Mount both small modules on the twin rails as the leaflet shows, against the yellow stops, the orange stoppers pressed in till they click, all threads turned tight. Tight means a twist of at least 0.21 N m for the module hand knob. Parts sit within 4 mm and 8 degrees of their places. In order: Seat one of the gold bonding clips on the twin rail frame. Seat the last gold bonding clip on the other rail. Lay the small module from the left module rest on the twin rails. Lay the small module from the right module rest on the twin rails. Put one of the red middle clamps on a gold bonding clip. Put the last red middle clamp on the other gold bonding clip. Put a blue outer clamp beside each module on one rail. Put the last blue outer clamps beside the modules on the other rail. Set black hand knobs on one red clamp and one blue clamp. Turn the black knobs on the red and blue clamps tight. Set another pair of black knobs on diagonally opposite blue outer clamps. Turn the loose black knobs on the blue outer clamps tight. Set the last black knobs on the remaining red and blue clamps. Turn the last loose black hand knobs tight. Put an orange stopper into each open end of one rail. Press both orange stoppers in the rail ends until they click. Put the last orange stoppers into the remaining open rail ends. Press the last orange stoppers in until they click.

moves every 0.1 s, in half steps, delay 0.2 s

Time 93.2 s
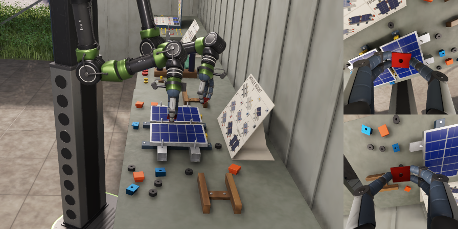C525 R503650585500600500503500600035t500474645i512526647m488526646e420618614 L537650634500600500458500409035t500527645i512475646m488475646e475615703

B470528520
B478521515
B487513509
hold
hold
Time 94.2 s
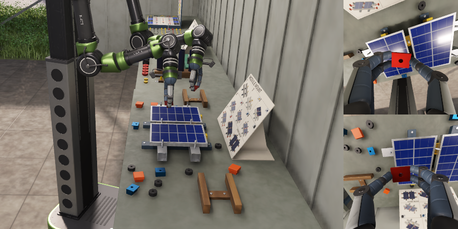C525 R500651611500600500495500600035t500474645i512526647m488526646e416618633 L530651663500600501465500406035t500527645i512475646m488475646e464615724

hold
hold
hold
hold
Rt500514496i500486496m500486496
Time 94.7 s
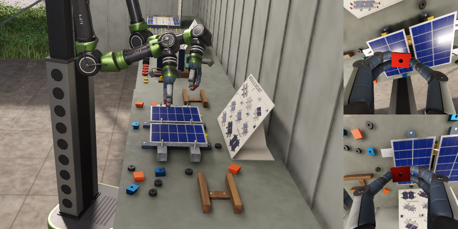C525 R500650612500600500495500600035t500474645i512526647m488526646e416618633 L529650664500600500465500406035t500527645i512475646m488475646e464615725

hold
L497502498498516499500
L496510491498536496500
L496528479495568490500
L494546471491598480500
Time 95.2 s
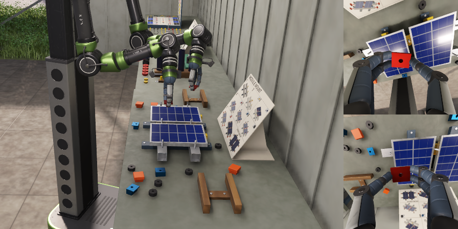C525 R500650612500600500495500600035t500474645i512526647m488526646e416618633 L529651664500600500461500408035t500527645i512475646m488475646e465615724

L493568465489620472500
L492584463489628468500
L492602467496618476500
L492616470508596491500
L496606479520566510500
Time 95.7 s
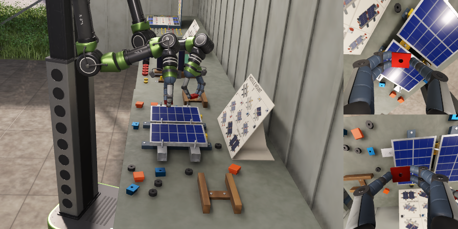C525 R500650612500600500495500600035t500474645i512526647m488526646e416618633 L529661658512599491413506451035t500527645i512475646m488475646e467613721

L499582486526536523500
L501548494523516523500
hold
L496506502506500506500
Lt500485496m500512497
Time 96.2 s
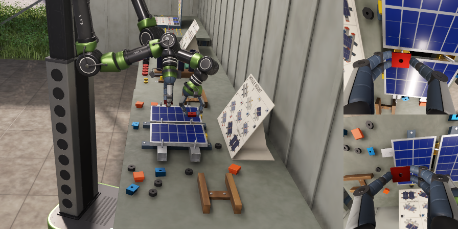C525 R500650612500600500495500600035t500474645i512526647m488526646e416618633 L529681654503600497400502496035t500527645i512475646m488475646e479606708

hold
hold
hold
hold
L499500502
